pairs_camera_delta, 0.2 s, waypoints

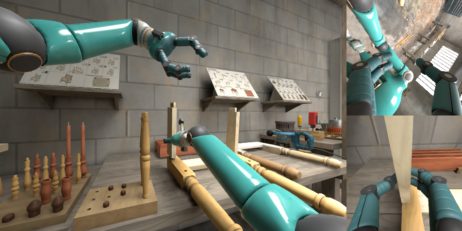R -2 119 607, -34 22 91, 93 -2 36, 16, tips 0 -17 145, 12 16 147, -12 16 146. L 52 -138 328, 73 57 -37, 65 -75 13, 48, tips 0 33 145, 12 -32 146, -12 -32 146. Base. Head -6 0. Camera 959, 0 -100 0

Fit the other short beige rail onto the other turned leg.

R: position x=+0 y=+11 z=+0 rotation rx=-0.7 ry=+0.4 rz=+0.1 grip=-14 thumb thumb_x=+0 thumb_y=+27 thumb_z=-14 index index_x=+0 index_y=-24 index_z=-11 middle middle_x=+0 middle_y=-22 middle_z=-10 | L: position x=+0 y=+0 z=-1 rotation rx=-0.3 ry=+0.0 rz=+0.2 grip=+1 thumb thumb_x=+0 thumb_y=+0 thumb_z=+0 index index_x=+0 index_y=-1 index_z=+0 middle middle_x=+0 middle_y=-1 middle_z=+0 | base forward=+0 left=+0 turn_left=+0.0 | head pan=-0.2 tilt=+0.0
